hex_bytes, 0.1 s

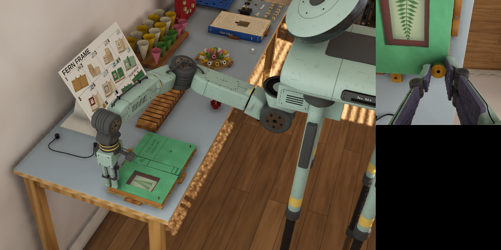R -230 1167 1140, 0 100 0, -33 0 -94, 22. Base. Camera 1220, 1 63 77, 100 -1 0

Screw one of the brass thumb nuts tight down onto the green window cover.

8008008007FF801ABDD6E800800800
